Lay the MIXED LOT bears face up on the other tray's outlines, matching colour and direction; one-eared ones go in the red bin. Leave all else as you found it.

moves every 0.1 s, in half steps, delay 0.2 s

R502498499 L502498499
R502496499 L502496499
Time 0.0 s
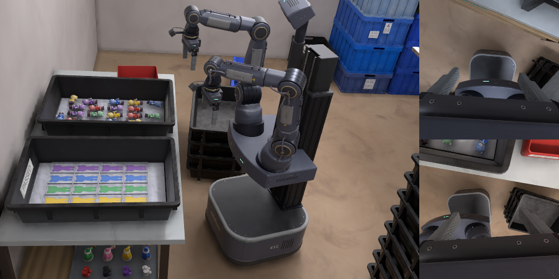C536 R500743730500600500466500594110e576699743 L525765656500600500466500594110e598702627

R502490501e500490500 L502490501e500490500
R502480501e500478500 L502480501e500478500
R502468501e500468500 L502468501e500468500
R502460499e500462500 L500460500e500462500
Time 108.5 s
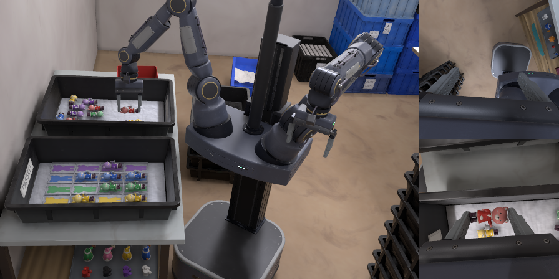C536 R443762642503596473401500489070e490645659 L596705530500600500413500550110e642648593

R497500365
R498500363
R498500363
R497502365
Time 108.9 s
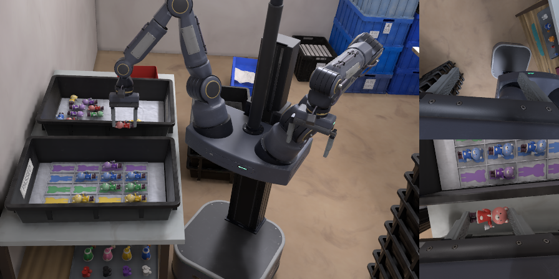C536 R442761613503596473401500489070e484646652 L596705530500600500413500550110e642648593

R497504365
R498508363
R498512363
R499516365
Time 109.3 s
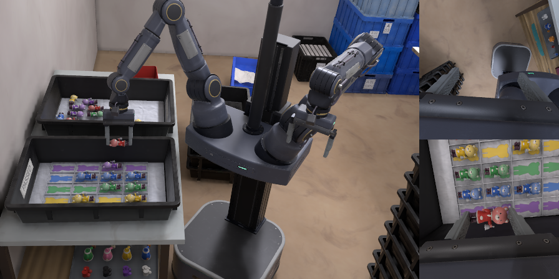C536 R441762584503596473401500489070e477650636 L596705530500600500413500550110e642648593

R498522369
R497532371
R496544376e488558393
R497558394
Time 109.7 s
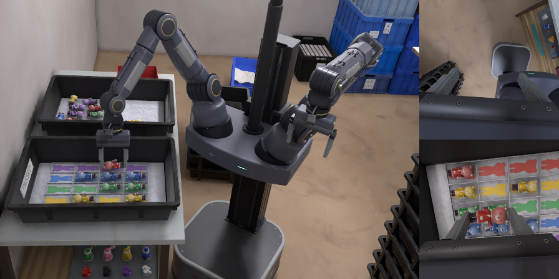C536 R441766556503596473401500489070e472658616 L596705530500600500413500550110e642648593

R498568423
R498560459
R497546484
R498524499
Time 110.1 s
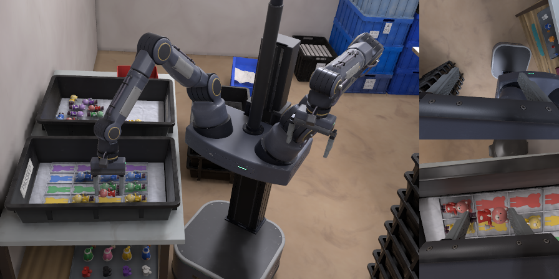C536 R441779535503596473401500489070e470671599 L596705530500600500413500550110e642648593

R499508502500498500500
hold
hold
hold
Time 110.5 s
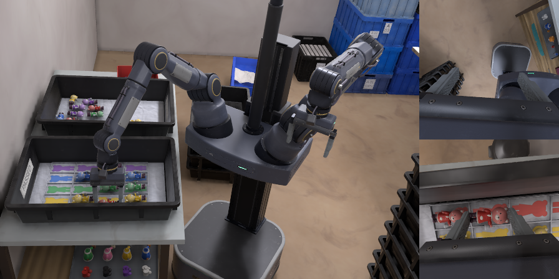C536 R441784534503596473401500488070e469673598 L596705530500600500413500550110e642648593

hold
R499498502
R499498504
hold
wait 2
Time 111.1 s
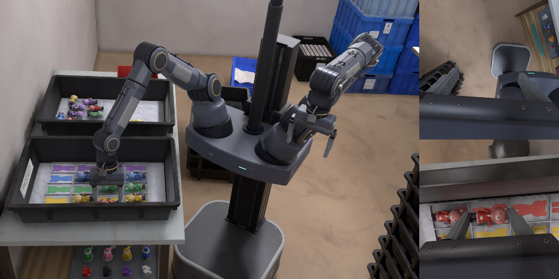C536 R440784534503596473401500488070e469673598 L596705530500600500413500550110e642648593

R501520502
R501540502
R501542502
R502526499498500501511
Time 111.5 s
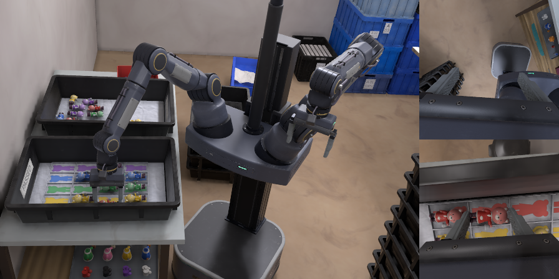C536 R440788535503596473401500488070e468676597 L596705530500600500413500550110e642648593

R502512501
hold
hold
hold
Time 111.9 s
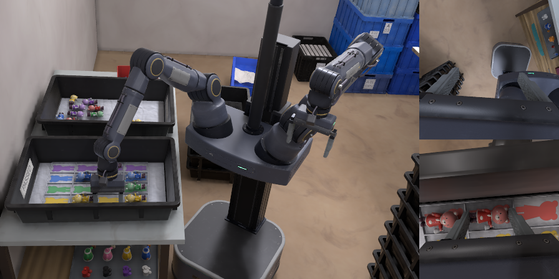C536 R441792534503596472401500488070e466678596 L596705530500600500413500550110e642648593

hold
R499496502
R501480502
R501460504500502500460
R502432512502502499460
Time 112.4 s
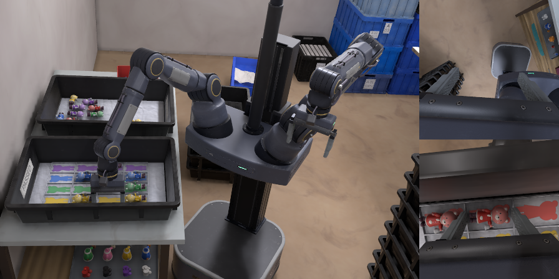C536 R440791534503596472401500488081e467677596 L596705530500600500413500550110e642648593

R501412531502506499460
R505406565503516497500
R507420598506526494466
R509438620508534491500
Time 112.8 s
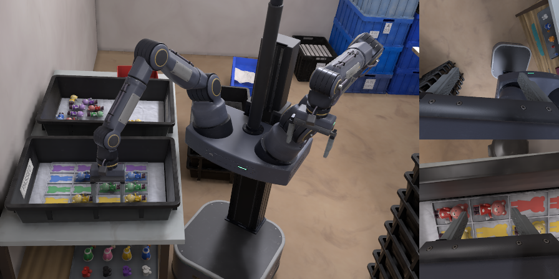C536 R440776539502596473400500492067e472665605 L596705530500600500413500550110e642648593

R510456631509540489500
R509468639511546488500
R509478641510546491500
R509486641510544493500e533466574
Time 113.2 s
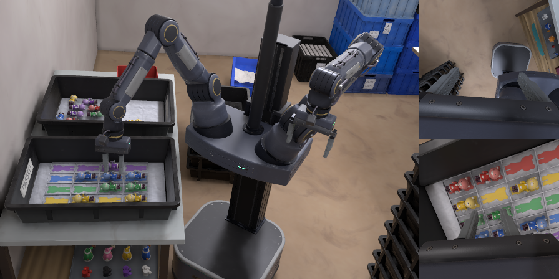C536 R442764564502597478402506518040e478652623 L596705530500600500413500550110e642648593

R511490639510544493500
R511494639510544493500
R509498641510546493500
R508500642511546495500
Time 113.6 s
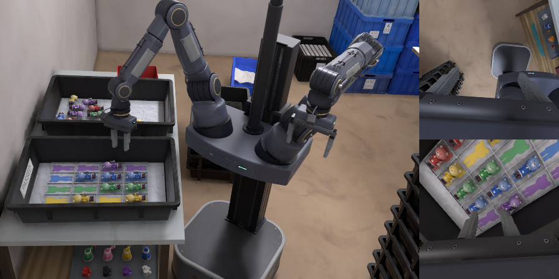C536 R444761593501599483414510550040e485646640 L596705530500600500413500550110e642648593

R508500644511546495500
R509502639511544497500
R509504639510546497500
R510510643510546497500
